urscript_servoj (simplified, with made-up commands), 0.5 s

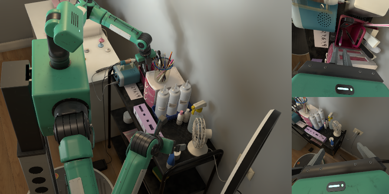R joints 7 63 27 143 -92 86 -8, 420 -317 462, 60 43 -67, 73 -63 25, 110. L joints 59 72 -80 107 71 -66 -42, 526 424 149, 15 -4 -99, 97 18 14, 16. Torso joints 766. Base. Camera 91 -1035 1527, 20 66 -73, 97 -21 8
right: servoj([0.1139, 1.0911, 0.4755, 2.5006, -1.6045, 1.4941, -0.1355])
right: rq_move(0)
left: servoj([1.0375, 1.2621, -1.3909, 1.8726, 1.2479, -1.1582, -0.7349])
left: rq_move(217)
set_torso([0.766])
set_base([0.000, 0.000, 0.0000])

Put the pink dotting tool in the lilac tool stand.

left: servoj([0.9993, 1.2030, -1.4082, 1.8325, 1.1946, -1.1341, -0.6927])
